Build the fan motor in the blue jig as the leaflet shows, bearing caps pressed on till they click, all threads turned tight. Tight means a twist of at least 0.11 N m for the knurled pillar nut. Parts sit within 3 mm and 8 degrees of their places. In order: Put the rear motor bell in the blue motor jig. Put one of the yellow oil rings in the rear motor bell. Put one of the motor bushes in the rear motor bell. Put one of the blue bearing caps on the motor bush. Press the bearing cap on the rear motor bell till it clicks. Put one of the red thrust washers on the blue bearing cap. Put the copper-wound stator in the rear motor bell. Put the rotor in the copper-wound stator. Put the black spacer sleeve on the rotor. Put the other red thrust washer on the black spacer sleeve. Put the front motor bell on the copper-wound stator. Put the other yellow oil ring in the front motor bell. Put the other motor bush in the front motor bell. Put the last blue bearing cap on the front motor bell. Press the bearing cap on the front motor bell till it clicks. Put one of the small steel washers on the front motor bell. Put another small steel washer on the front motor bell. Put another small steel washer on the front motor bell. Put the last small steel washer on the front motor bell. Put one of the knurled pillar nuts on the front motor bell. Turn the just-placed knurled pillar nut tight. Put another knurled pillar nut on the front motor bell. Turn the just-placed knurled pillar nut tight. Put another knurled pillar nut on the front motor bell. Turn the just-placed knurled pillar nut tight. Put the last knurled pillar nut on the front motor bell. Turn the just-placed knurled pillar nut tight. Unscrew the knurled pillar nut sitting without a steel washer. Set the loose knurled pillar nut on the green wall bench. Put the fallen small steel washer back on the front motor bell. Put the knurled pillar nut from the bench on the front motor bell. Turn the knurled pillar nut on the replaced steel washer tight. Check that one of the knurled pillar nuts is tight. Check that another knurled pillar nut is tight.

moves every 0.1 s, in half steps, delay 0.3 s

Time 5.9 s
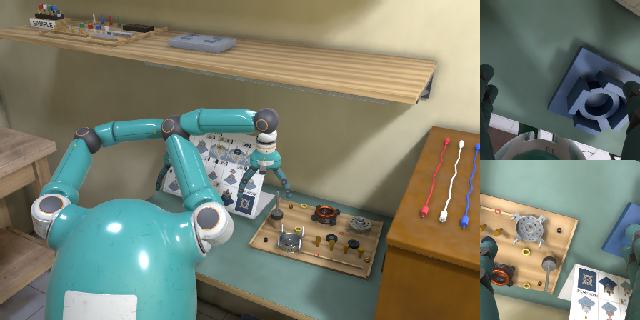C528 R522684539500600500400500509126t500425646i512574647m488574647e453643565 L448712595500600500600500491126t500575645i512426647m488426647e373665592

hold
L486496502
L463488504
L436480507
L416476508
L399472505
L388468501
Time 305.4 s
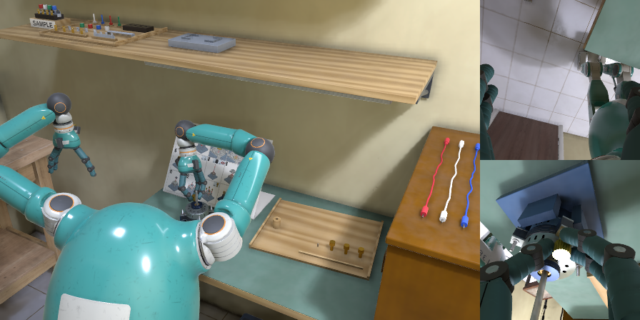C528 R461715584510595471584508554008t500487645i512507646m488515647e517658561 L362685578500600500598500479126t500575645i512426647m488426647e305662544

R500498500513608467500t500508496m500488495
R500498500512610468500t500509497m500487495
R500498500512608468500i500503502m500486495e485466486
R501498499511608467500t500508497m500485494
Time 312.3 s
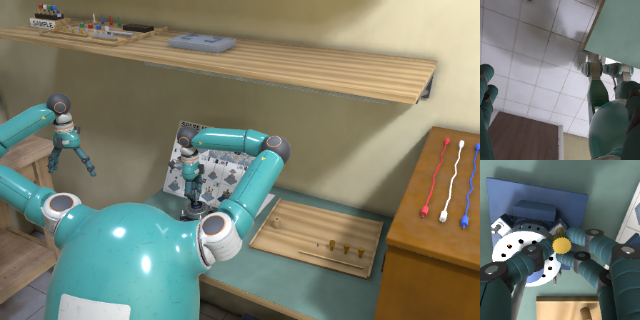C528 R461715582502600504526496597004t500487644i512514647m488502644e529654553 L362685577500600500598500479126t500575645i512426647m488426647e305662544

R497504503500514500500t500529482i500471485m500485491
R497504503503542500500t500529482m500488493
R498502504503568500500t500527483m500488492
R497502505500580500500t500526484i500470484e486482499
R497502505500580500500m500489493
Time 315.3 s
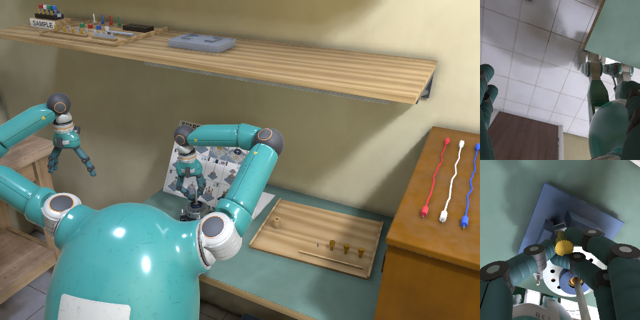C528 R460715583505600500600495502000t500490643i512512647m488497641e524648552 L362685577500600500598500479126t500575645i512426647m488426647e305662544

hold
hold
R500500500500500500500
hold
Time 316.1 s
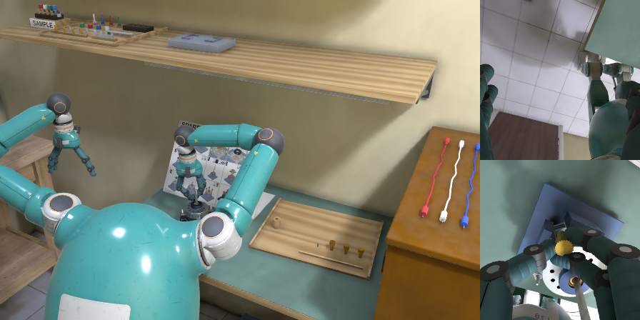C528 R460715583505600501600495502000t500490643i512512647m488496641e525648552 L362685577500600500598500479126t500575645i512426647m488426647e305662544

hold
hold
hold
Rt500513494i500486494m500491494
Rt500499500i500499500m500501500
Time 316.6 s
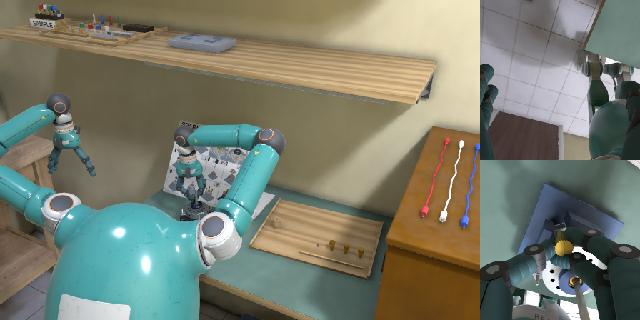C528 R461715583505600501600495503000t500489644i512512647m488496641e525648552 L362685577500600500598500479126t500575645i512426647m488426647e305662544

Rt500498500i500501500m500502500
Rt500497500i500502500m500503500
Rt500497500i500502499m500503500
Rt500492501i500506499m500515503
Rt500491501i500507499m500524505
Rt500494501i500507499m500528505
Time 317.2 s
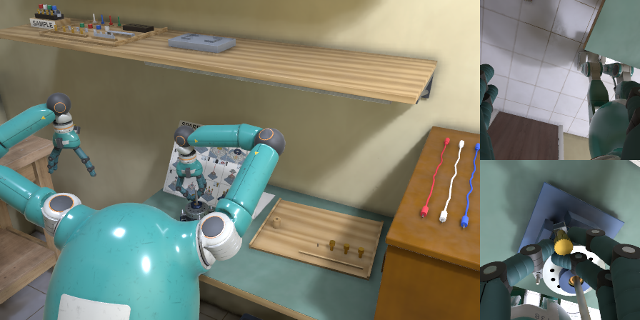C528 R460715583505600501600495502006t500485644i512517647m488499641e525648552 L362685577500600500598500479126t500575645i512426647m488426647e305662544

Ri500503500m500525504
Ri500500501m500509501
R500486500497502500500t500502500i500498500m500497500
R504462502t500513496i500490497m500485497
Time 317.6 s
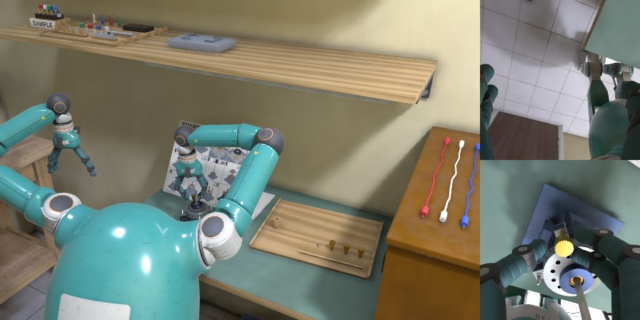C528 R461715583505600501600495502030t500478645i512523646m488525646e525648552 L362685577500600500598500479126t500575645i512426647m488426647e305662544

R523444496t500500501i500498499m500496500
R551442485t500501500i500497500m500499500
R579450475500498500500t500493502i500503502m500502502
R600464468497496500500m500500501e578498434
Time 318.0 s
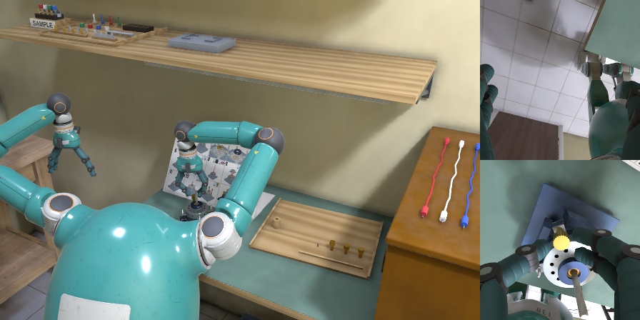C528 R462708583505600500600495501017t500485644i512518645m488519645e526646550 L362685578500600500598500479126t500575645i512426647m488426647e305662544

R613480464497496500500e583506424
R616492462499496499500i500501500e583518421
R614500463499496499500e576524420
R614506463499496499500
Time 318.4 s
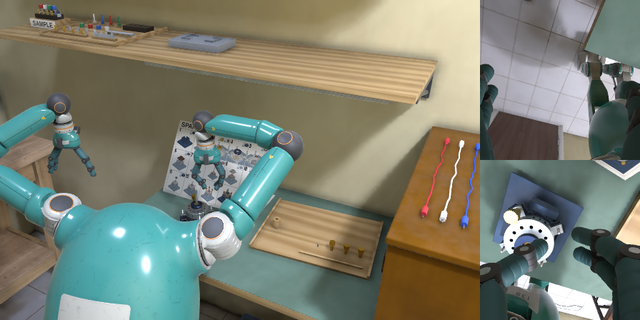C528 R486700576505600499600495504026t500478645i512520647m488521647e542645536 L362685577500600500598500479126t500575645i512426647m488426647e305662544

R614510463499496499500
R614512463500496500500
R614516463
R616518462499498499500
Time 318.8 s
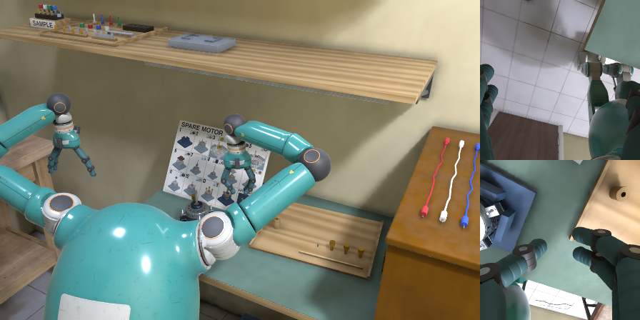C528 R508701568505600499600495507026t500478645i512521647m488521647e558652518 L362685577500600500598500479126t500575645i512426647m488426647e305662544

R611520463499496499500
R611522463499496499500
R611524463499496499500
R611526463500496500500
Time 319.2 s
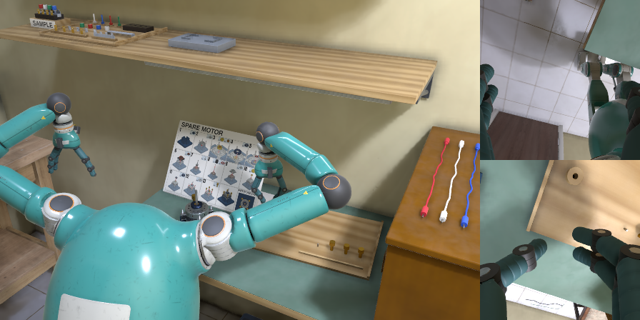C528 R535705559505600500599495509026t500478645i512521647m488521647e566661498 L362685577500600500598500479126t500575645i512426647m488426647e305662544

R611528463500496500500
R611530463499496499500e499522442
R609532463499496499500e499524453
R607534464
